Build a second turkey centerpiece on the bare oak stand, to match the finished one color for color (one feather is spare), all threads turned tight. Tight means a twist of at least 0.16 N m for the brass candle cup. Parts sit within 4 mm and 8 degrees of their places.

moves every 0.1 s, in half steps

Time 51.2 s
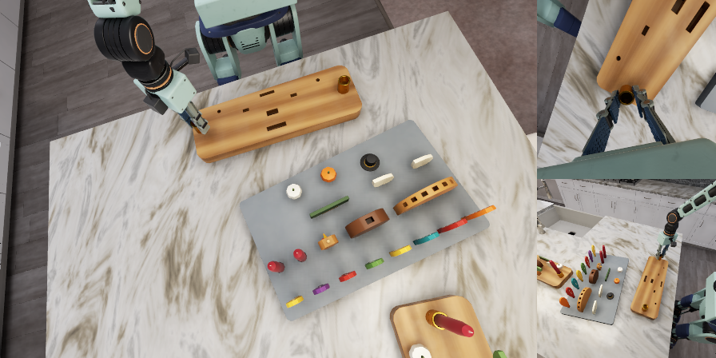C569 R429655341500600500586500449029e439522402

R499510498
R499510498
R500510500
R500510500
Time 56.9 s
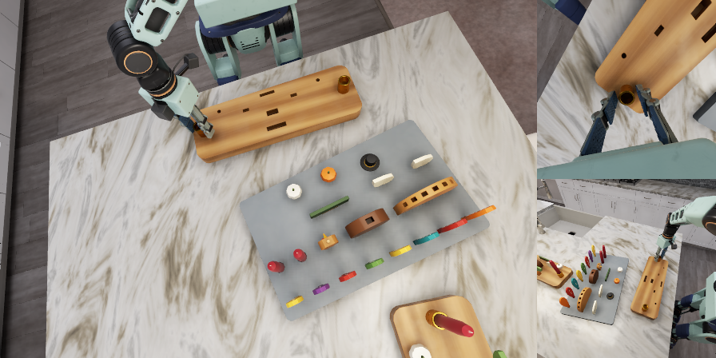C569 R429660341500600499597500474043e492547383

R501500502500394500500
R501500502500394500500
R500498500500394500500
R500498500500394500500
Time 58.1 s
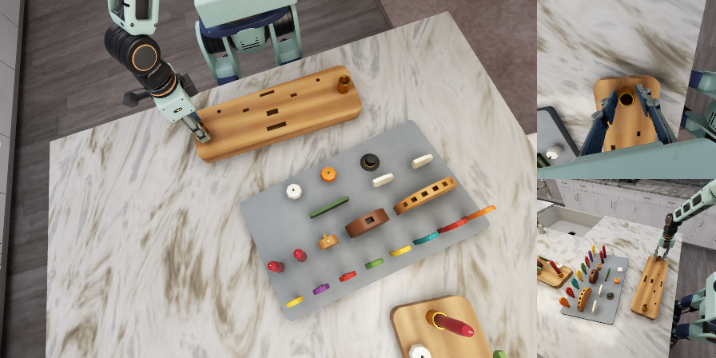C569 R429660341500600499446500584043e467529391

R501500502499396498500
R500500500500394500500
R500500500500392500500
R500500500500394500500
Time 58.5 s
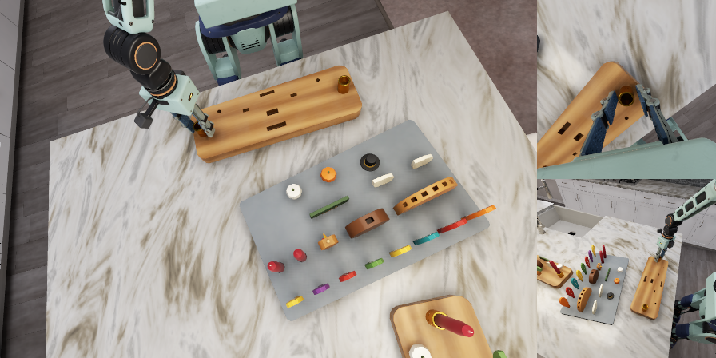C569 R429660341500600499402500519043e459526393

R500500500500396500500e475494506
R500500500500396500500
R500500500500392500500
R500500500500392500500
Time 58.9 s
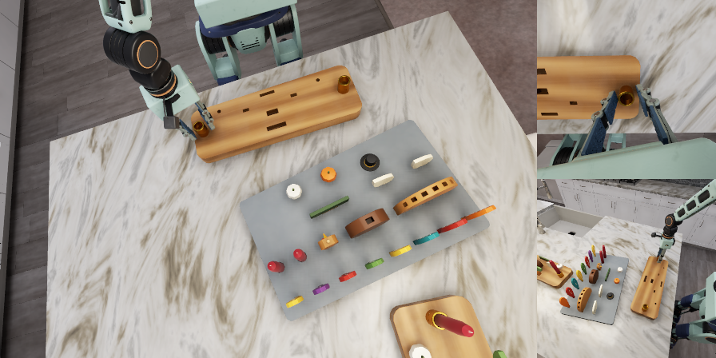C569 R429660341500600500418500443043e453525395

R500500500500394500500
R500500500499394498500
R500500500499392498500
R500500500500394500500
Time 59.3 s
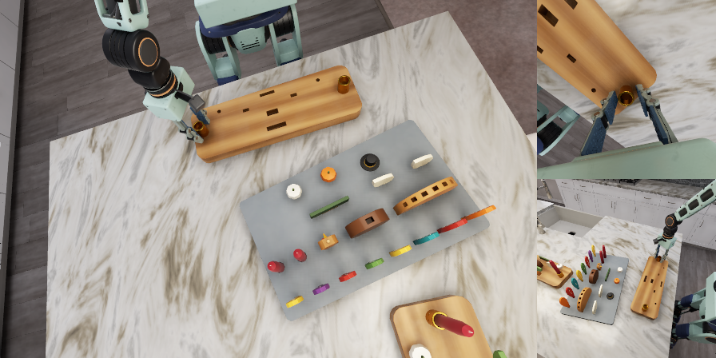C569 R428660341500600500484500401043e446524396

R500500500500394500500e482498504
R500500500500394500500
R501500502500394500500
R500500500499394498500
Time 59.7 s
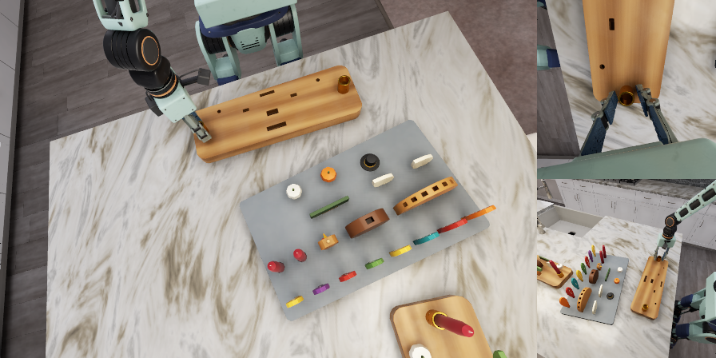C569 R429660341500600500559500419043e442524397

R500500500499398498500
R500500500500414500500
R501500502500436500500
R500500500499464498500e480500505
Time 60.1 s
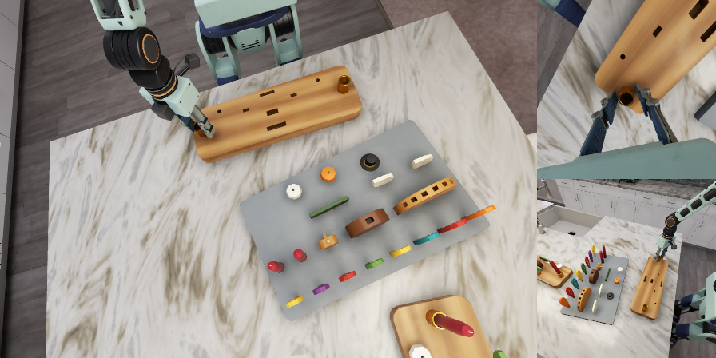C569 R429660341500600500594500465043e437524398

hold
R500500500500500500500
hold
R500500500500500500481
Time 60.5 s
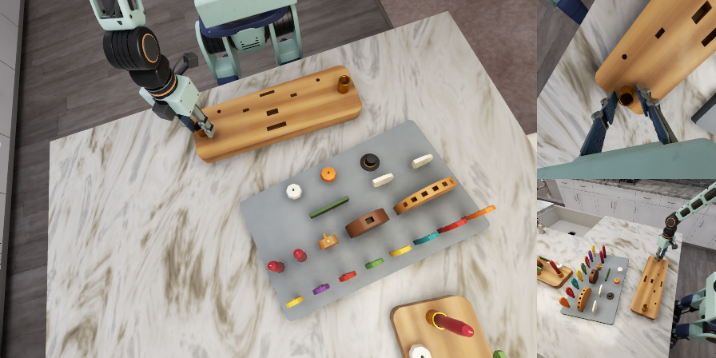C569 R429660341500600500594500467043e435524399

hold
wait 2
R500500500
hold
R500500500500500500492
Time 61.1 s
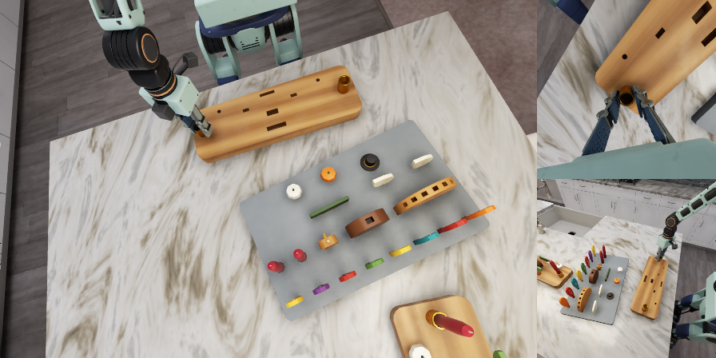C569 R429660341500600500594499467029e435524399

hold
hold
hold
R500500500500500500504
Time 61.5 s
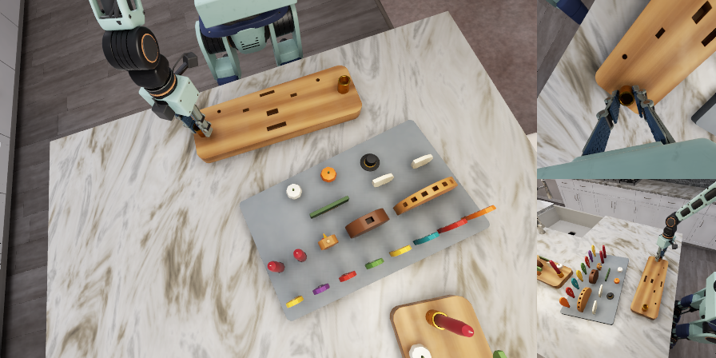C569 R429660341500600500594499467029e435524399

hold
hold
R500500500500526500500
R500500500500554500500
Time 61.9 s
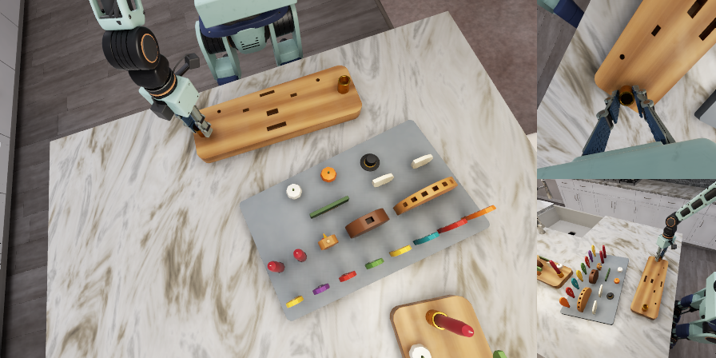C569 R429660341500600499589499455029e435524398

R500500500501580502500
R500500500501596502500
R500500500501602502500
R500500500501606502500
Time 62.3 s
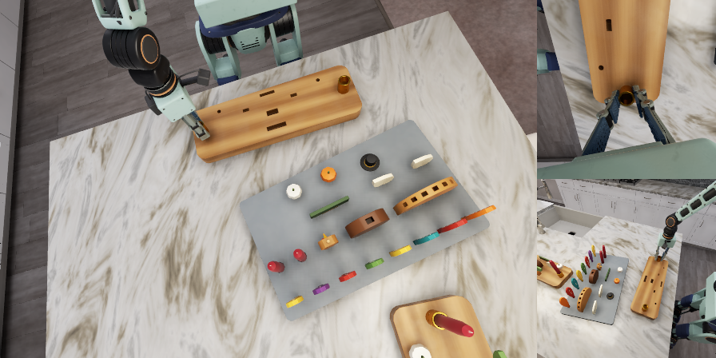C569 R429660341500600499539499408029e440524398

R500500500503608501500
R500500500502608499500
R500500500503606501500
R500500500503608501500
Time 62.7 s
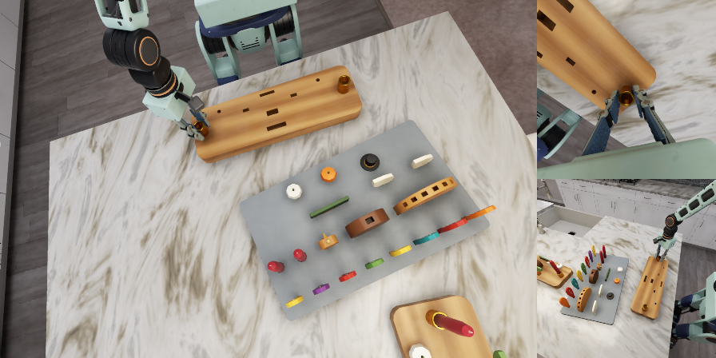C569 R429660341500600499460499408029e445524397

R500500500502606499500
R500500500500606500500
R500500500502608499500e534506491
R500500500502608499500
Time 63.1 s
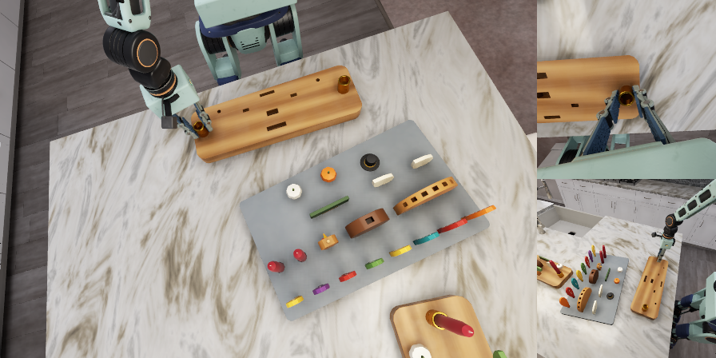C569 R429660341500600499406500465029e451524395

R500500500503606501500
R500500500503606501500
R499500498500604500500
R499500498500606500500
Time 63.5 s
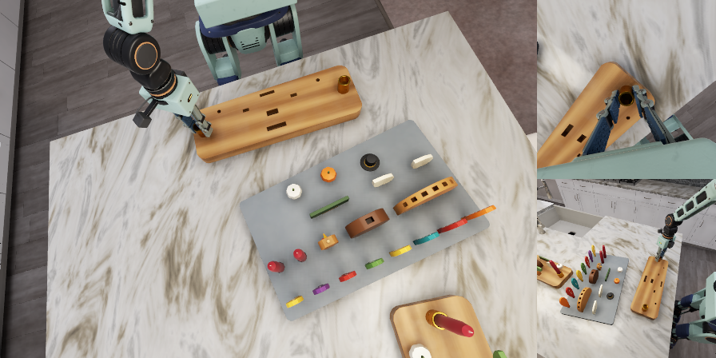C569 R429660341500600500409501542029e458526393

R499500498500606500500
R499500498500608500500
R499500498501606502500
R499500498501606502500e543516490
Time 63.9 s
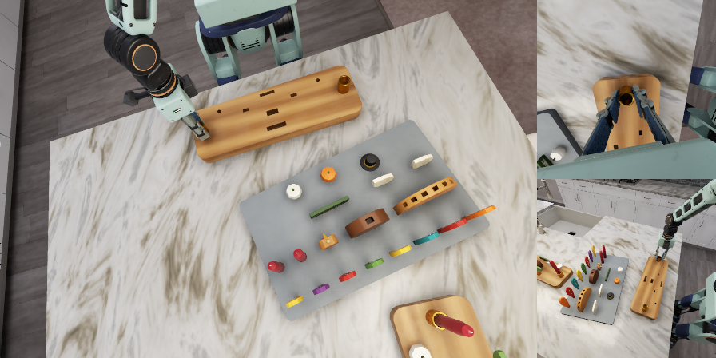C569 R429660341501600500468501595029e464528392

R499500498501608502500
R499500498501606502500
R499500498501608502500
R499500498500606500500
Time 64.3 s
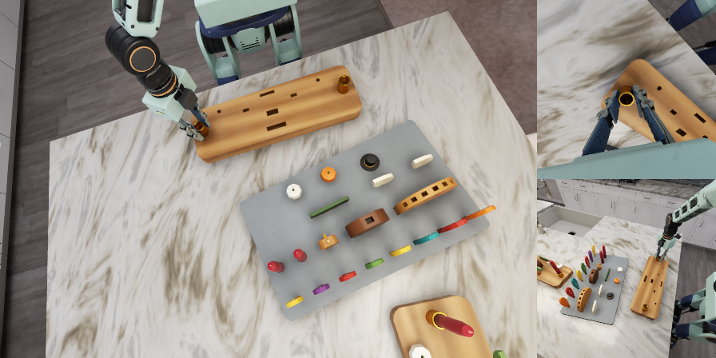C569 R429660341500600499546500589029e473532390

R497500499500604500500
R499500498500606500500e547530485
R499500498503606501500
R499500498503608501500
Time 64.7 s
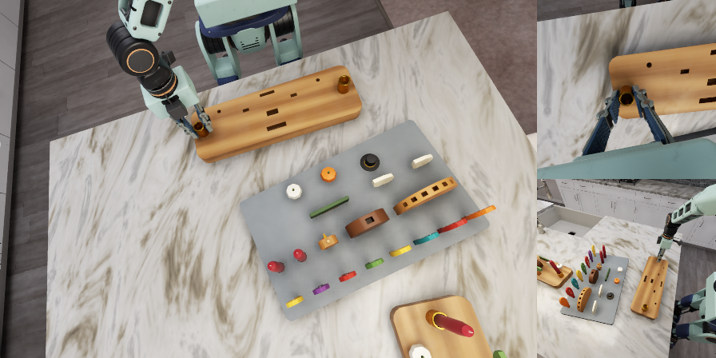C569 R429660341500600500596500529029e482538387

R497500499500606500500
R497500499500608500500
R497500499500608500500
R497500499500604500500
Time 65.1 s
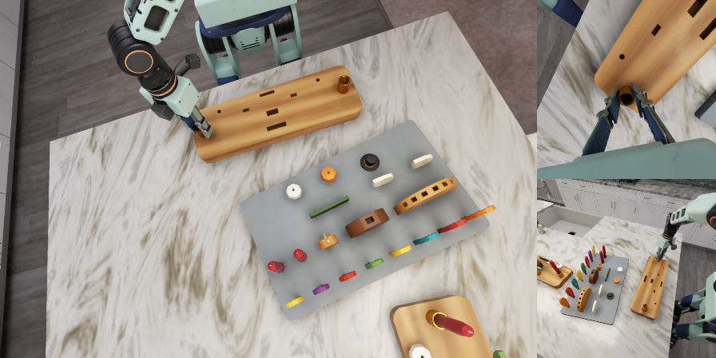C569 R429660341500600499588499452029e490544384

R497500499500586500500e530536488
R499500498500566500500
R499500498500536500500
hold
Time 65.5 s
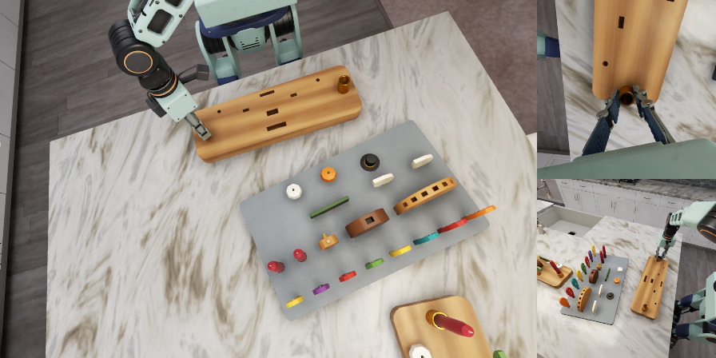C569 R429660341500600499561499421029e495550383

hold
R500500500500500500500
hold
hold
hold
R500500500500500500500
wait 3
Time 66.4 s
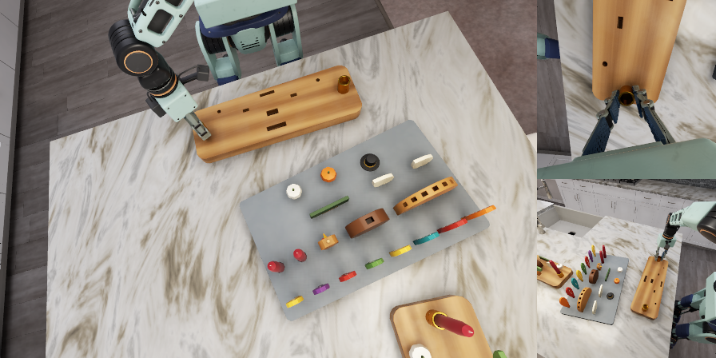C569 R429660341500600499561499421029e495550383

R500500500500500500514
hold
hold
hold
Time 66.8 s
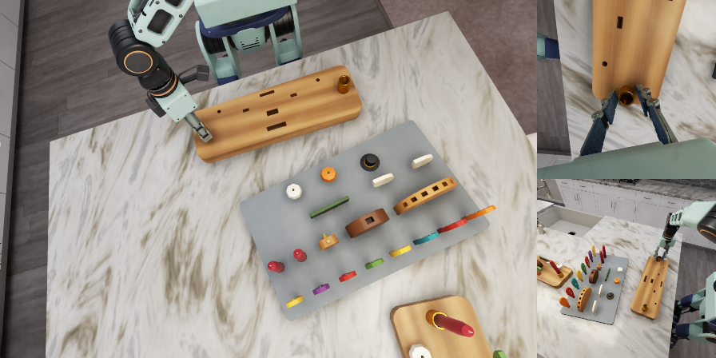C569 R429660341500600499561499421043e495550383

hold
R500500500500482500500
R499500498500458500500
R497500499500432500500
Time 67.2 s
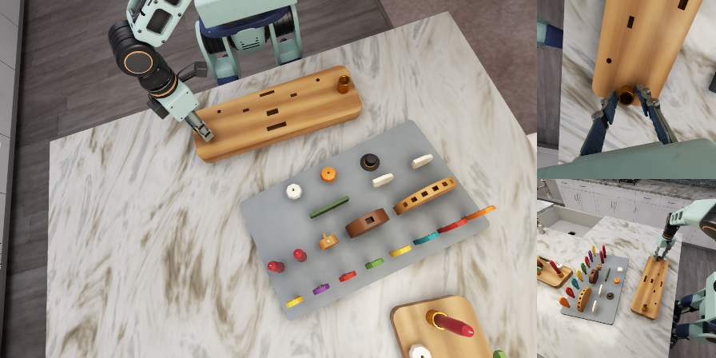C569 R429660341500600499576499435043e494548383

R498500501500410500500
R501500502500398500500
R500500500500392500500e468468513
R500500500500392500500
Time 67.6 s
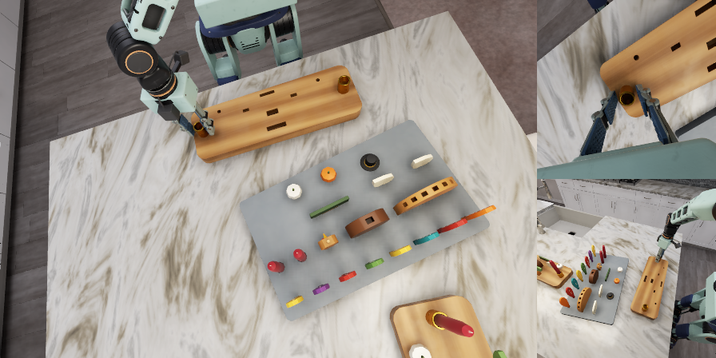C569 R429660341500600500600500507043e487541385

R500500500500394500500
R500498500498392501500
R500500500498392501500
R501500502500392500500
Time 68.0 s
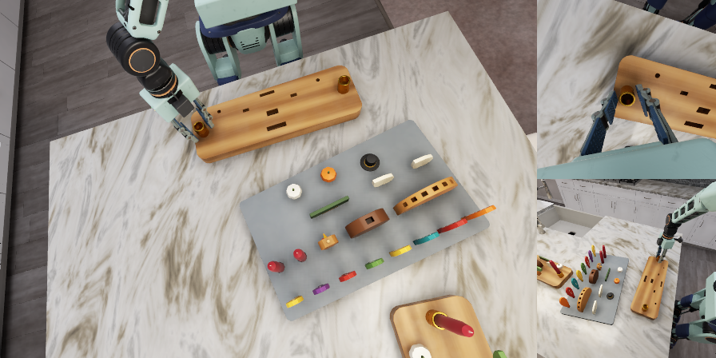C569 R429660341500600499564501577043e478535388

R500500500500394500500
R500500500500394500500e465480508
R500500500500392500500
R500500500500394500500
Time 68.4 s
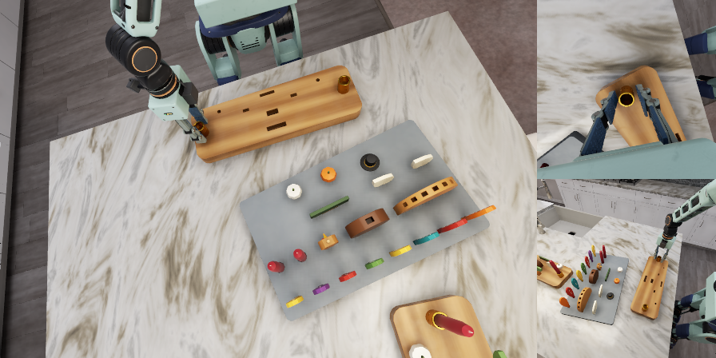C569 R429660341500600499490501599043e470530390

R500500500500394500500
R501498502500392500500
R500498500500390500500
R500500500500392500500
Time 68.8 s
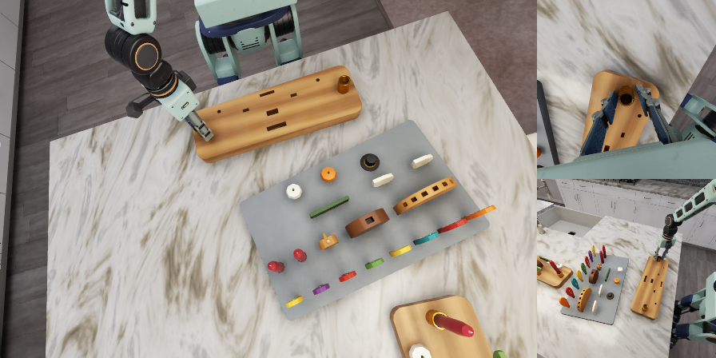C569 R429660341500600499421500561043e461527393

R500500500500392500500
R501500502502392499500e473494505
R500500500500392500500
R500500500499394498500
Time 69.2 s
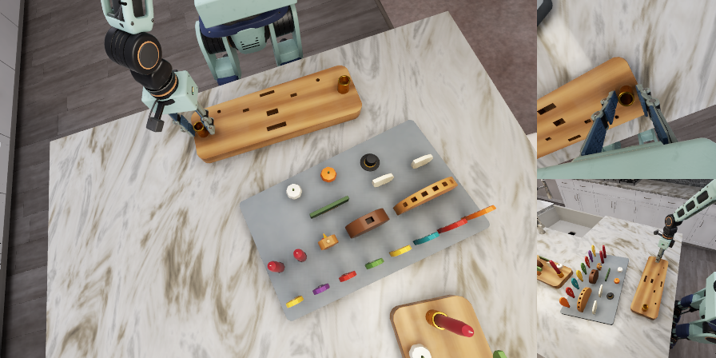C569 R429660341500600499401500486043e455525394

R500500500499392498500
R500500500500392500500
R500500500500392500500
R500500500500394500500
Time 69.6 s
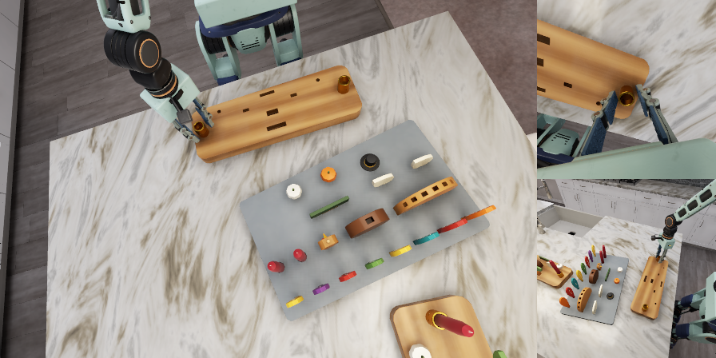C569 R429660341500600500443500418043e448524395

R500500500500392500500
R500500500500394500500e480500505
R500500500499394498500
R500500500499392498500
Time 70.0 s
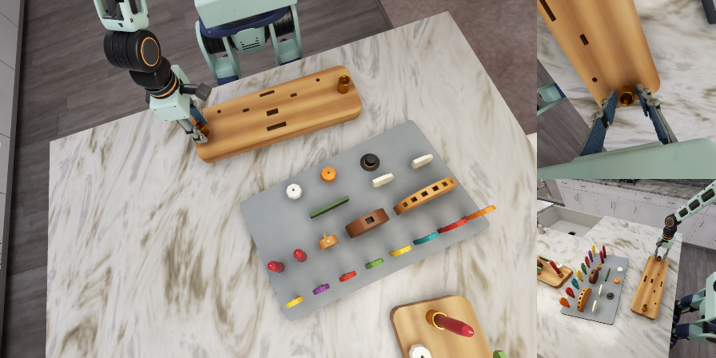C569 R429660341500600500519500402043e443524397

R500500500500392500500
R500500500500394500500
R500500500499392498500
R500500500499406498500
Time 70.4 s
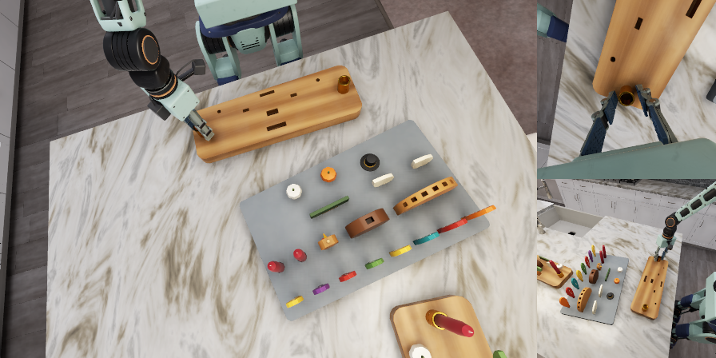C569 R429660341500600500583500445043e436524398

R501500502500428500500
R500500500500452500500
R500500500
R500500500500496500500
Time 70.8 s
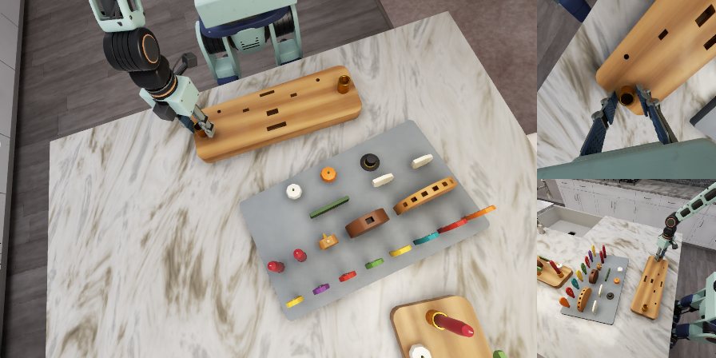C569 R429660341500600500596500471043e434524399

R500500500500500500481
hold
hold
hold
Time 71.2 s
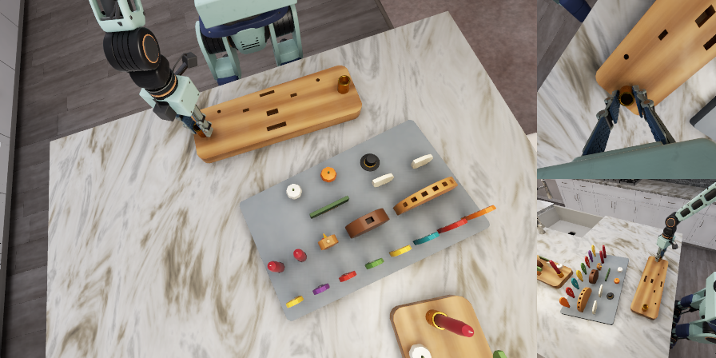C569 R429660341500600500596500471029e434524399

hold
hold
R500500500498500501493
hold
R500500500500500500500
R500500500500500500504
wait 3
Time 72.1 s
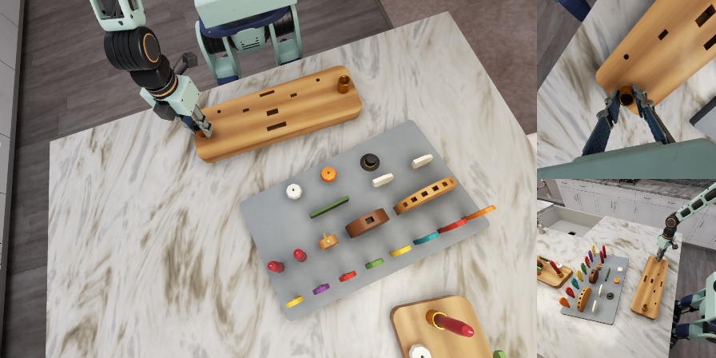C569 R429660341500600499596500471029e434524399

R500500500500524500500
R500500500500552500500
R500500500500580500500
R500500500500598500500
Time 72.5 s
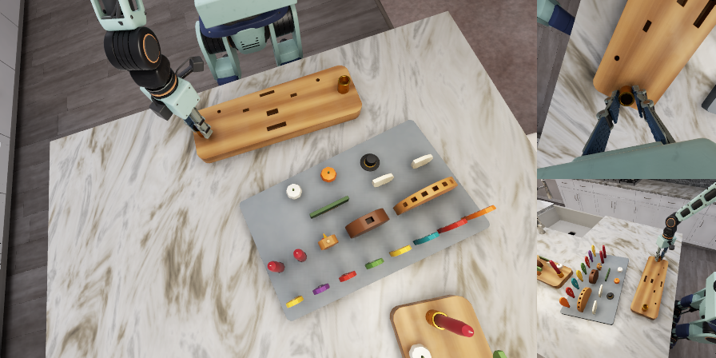C569 R429660341500600499580500440029e436524398

R500500500502606499500
R500500500502606499500
R500500500500606500500
R500500500501608502500
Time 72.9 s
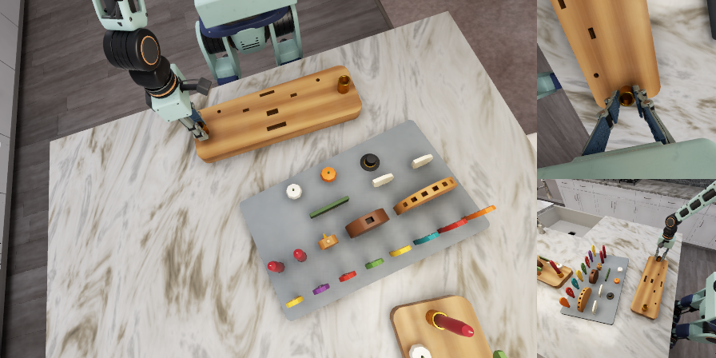C569 R429660341501600499514499401029e441524397

R498500501503608501500
R498500501503608501500
R498500501503606501500
R498500501503608501500
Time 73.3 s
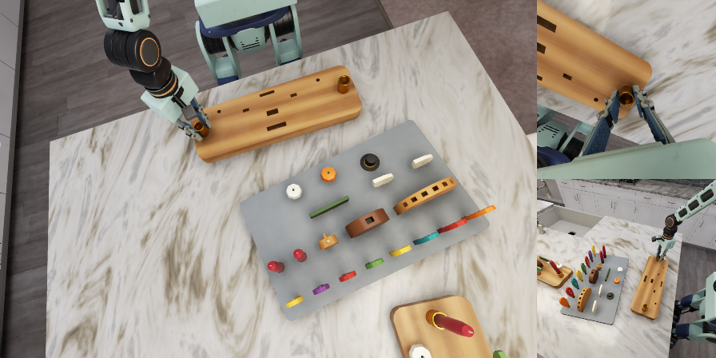C569 R429660341500600499438499421029e447524396

R498500501502608499500
R498500501502610499500
R498500501502608499500
R498500501502608499500
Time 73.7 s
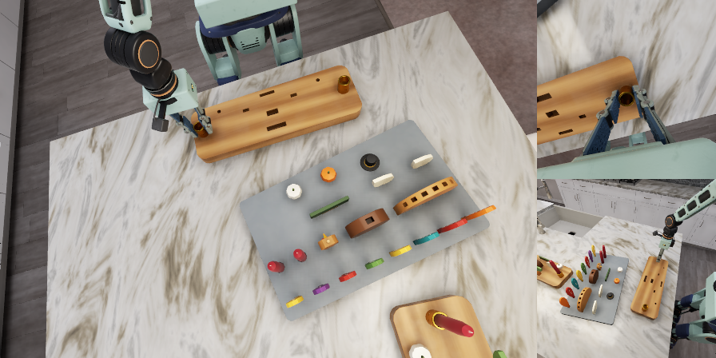C569 R429660341500600499400500491029e452525395

R498500501502608499500
R498500501502606499500
R498500501500608500500
R500500500500608500500e540510489
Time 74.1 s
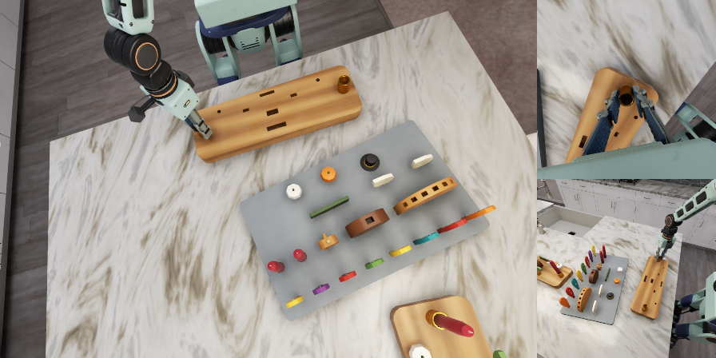C569 R429660341500600499425501566029e458526393

R500500500500606500500
R500500500501606502500
R500500500502608499500
R500500500502608499500
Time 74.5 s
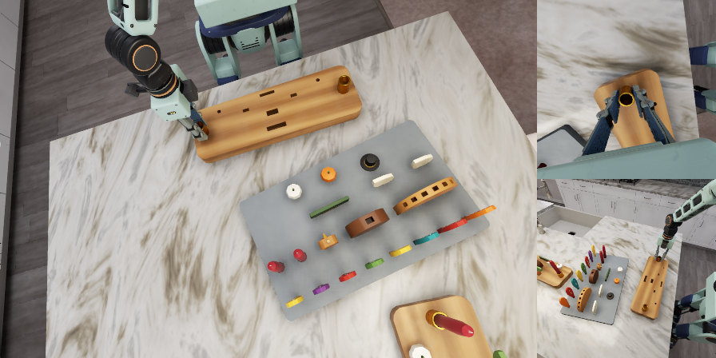C569 R429660341501600499495501600029e466529391

R500500500501608502500
R500500500501608502500
R499500498503606501500
R499500498502608499500
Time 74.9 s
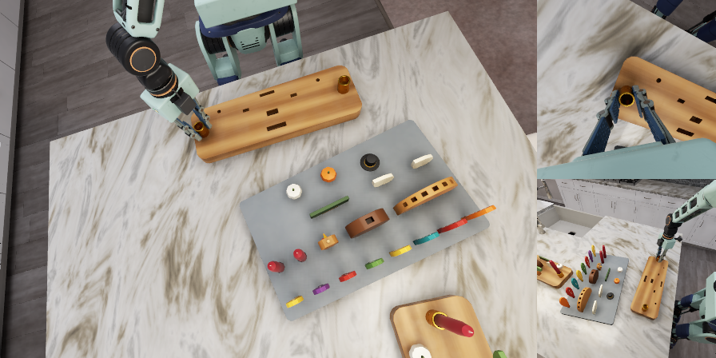C569 R429660341500600499568500573029e474533389

R499500498500608500500e547530485
R499500498501606502500
R499500498503606501500
R499500498500608500500
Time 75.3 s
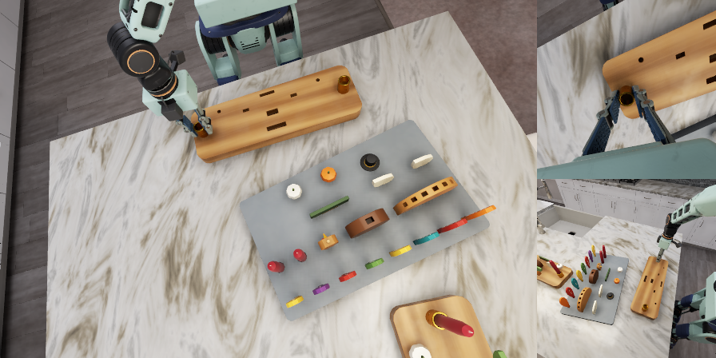C569 R429661341500600500600500501029e484539386

R499500498500606500500
R499500498500604500500
R497500499500588500500
R497500499500566500500
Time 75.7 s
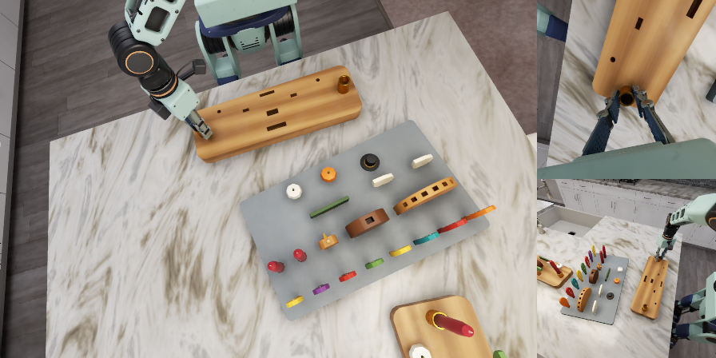C569 R429661341500600499575499434029e491545384

R497500499500536500500
R497500499500512500500
hold
hold
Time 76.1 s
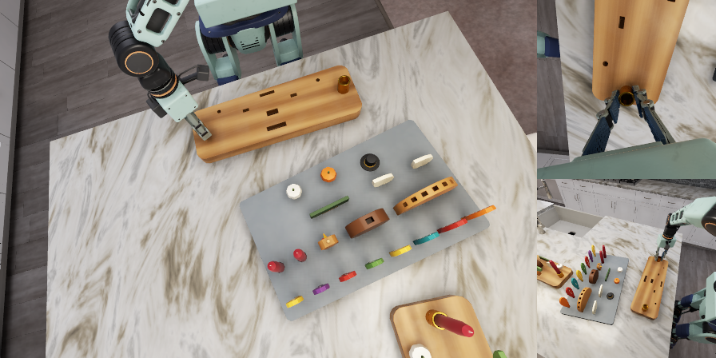C569 R429661341500600499563499422029e493547383

R497500499500498500514
hold
hold
hold
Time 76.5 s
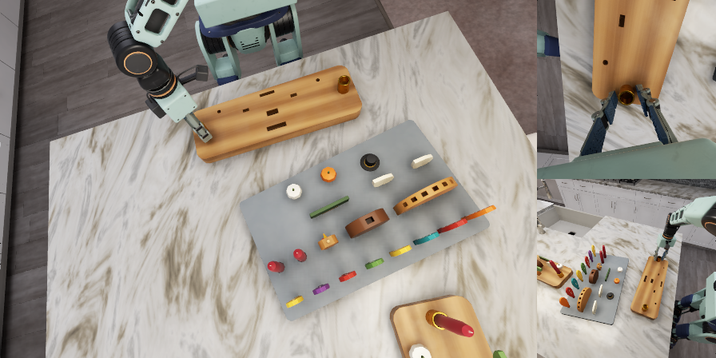C569 R428661341500600499563499422043e492547383

R501500502500486500500e503502501
R500502500500464500500
R500502500500436500500
R500500500500412500500
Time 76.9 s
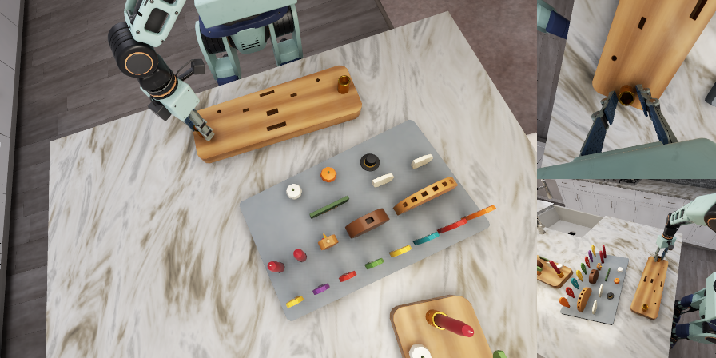C569 R429661341501600499586499448043e490545383

R500498500500398500500
R500500500500392500500
R500500500498394501500
R500500500498394501500
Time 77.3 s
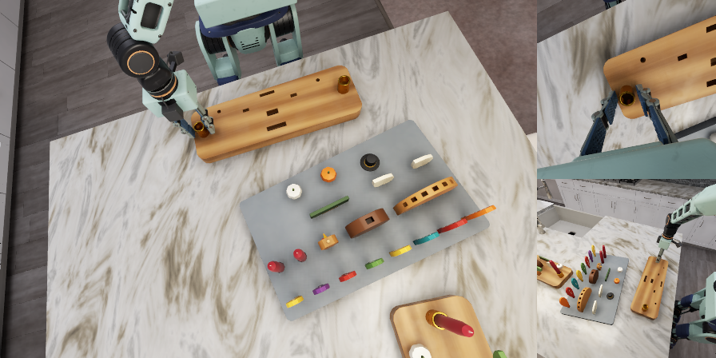C569 R429661341500600499597500525043e482538386

R501498502500392500500
R500500500500392500500
R500500500500394500500
R500500500500394500500
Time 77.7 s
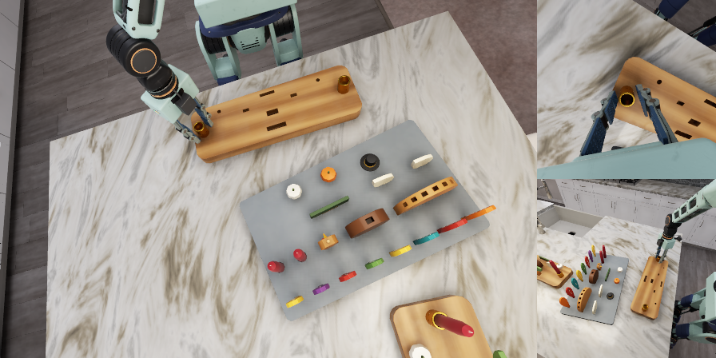C569 R429661341500600500549500587043e473532389

R500500500500394500500e466484509
R500500500500392500500
R500500500500392500500
R500498500499392498500
